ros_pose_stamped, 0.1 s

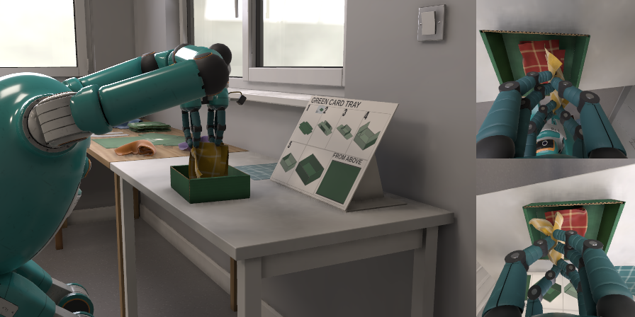R 458 -23 153, 6 -9 -99, 2 100 -9, 0, tips 0 -10 145, 12 4 145, -12 3 147. L 524 -24 154, -6 -10 -99, -2 -99 11, 0, tips 0 1 145, 12 -13 144, -12 -8 148. Base. Camera 28 -1478 365, 35 92 -17, 93 -36 -1
right_pose: {position: {x: 0.4583, y: -0.0228, z: 0.1532}, orientation: {x: 0.008, y: 0.998, z: -0.046, w: 0.033}}
right_gripper: {position: 0.0000}
right_thumb: {thumb_x: 0.0000, thumb_y: -0.0095, thumb_z: 0.1455}
right_index: {index_x: 0.0115, index_y: 0.0039, index_z: 0.1452}
right_middle: {middle_x: -0.0115, middle_y: 0.0033, middle_z: 0.1470}
left_pose: {position: {x: 0.5236, y: -0.0238, z: 0.1543}, orientation: {x: 0.998, y: -0.014, z: -0.032, w: 0.052}}
left_gripper: {position: 0.0000}
left_thumb: {thumb_x: 0.0000, thumb_y: 0.0014, thumb_z: 0.1450}
left_index: {index_x: 0.0115, index_y: -0.0132, index_z: 0.1444}
left_middle: {middle_x: -0.0115, middle_y: -0.0075, middle_z: 0.1484}
base: {forward: 0.0000, left: 0.0000, turn_left: 0.000}

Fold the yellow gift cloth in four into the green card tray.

right_pose: {position: {x: 0.4583, y: -0.0328, z: 0.1509}, orientation: {x: 0.008, y: 0.997, z: -0.067, w: 0.032}}
right_thumb: {thumb_x: 0.0000, thumb_y: 0.0024, thumb_z: 0.1399}
right_index: {index_x: 0.0115, index_y: -0.0025, index_z: 0.1423}
right_middle: {middle_x: -0.0115, middle_y: -0.0077, middle_z: 0.1420}
left_pose: {position: {x: 0.5237, y: -0.0340, z: 0.1519}, orientation: {x: 0.997, y: -0.015, z: -0.031, w: 0.073}}
left_thumb: {thumb_x: 0.0000, thumb_y: -0.0092, thumb_z: 0.1397}
left_index: {index_x: 0.0115, index_y: -0.0114, index_z: 0.1436}
left_middle: {middle_x: -0.0115, middle_y: 0.0084, middle_z: 0.1414}
base: {forward: 0.0000, left: 0.0002, turn_left: 0.000}
